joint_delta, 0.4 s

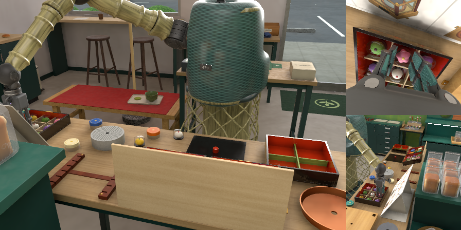R joints 127 37 6 79 -37 -50 -15, 808 -571 896, -1 0 -100, 23 -97 0, 40. Torso joints 645. Base. Camera 1460 552 1460, -78 -46 -42, -50 87 -1

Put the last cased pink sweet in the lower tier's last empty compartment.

R493500501499501507499510 B500500500
